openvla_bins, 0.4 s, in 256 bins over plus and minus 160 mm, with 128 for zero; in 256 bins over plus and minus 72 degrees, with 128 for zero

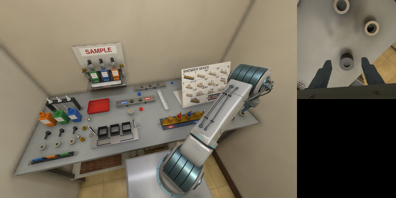R 621 66 792, -1 66 75, 83 42 -36, 57. Base. Head -12 49. Camera 736, 0 -66 -75

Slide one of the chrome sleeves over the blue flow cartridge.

176 140 148 128 92 87 131 128 128 128 128 128
